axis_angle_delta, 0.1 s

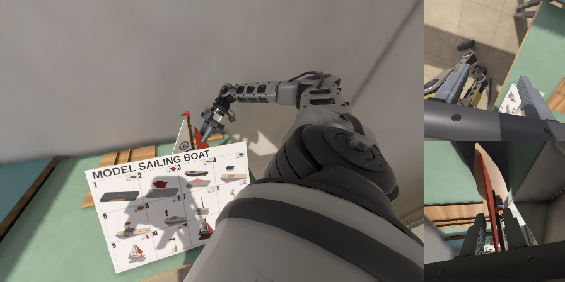R 394 -437 985, 21 61 -77, -94 33 1, 25. L 340 272 1173, 0 0 -100, 84 -55 0, 69. Base. Head -55 39. Camera 89 -70 1352, 44 -64 -63, -82 -57 0

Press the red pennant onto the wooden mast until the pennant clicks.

right position: 0.0 0.0 -0.1; rotation: 0.20 0.75 -0.63 0.1
left position: 0.0 0.0 0.0
head: 0.1 0.0
